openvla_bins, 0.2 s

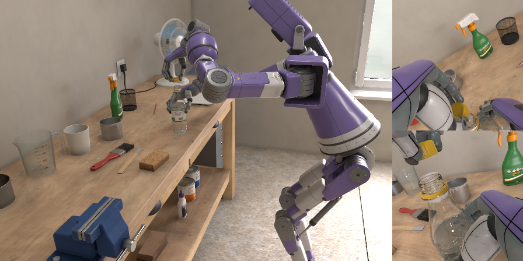R -77 -88 1574, -18 89 -41, -96 -8 26, 54, tips 15 12 124, 21 80 125, 4 83 125, -13 80 121. L -84 -220 1524, 4 92 40, 98 3 -18, 23, tips 16 -30 124, 21 -66 125, 4 -69 126, -12 -62 122. Camera 1529, -4 -92 -40

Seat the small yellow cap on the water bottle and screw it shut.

128 128 128 128 128 128 106 128 128 128 128 128 128 128 128 128 128 128 128 129 128 129 128 128 128 20 128 128 128 128 128 128 128 128 128 128 128 128
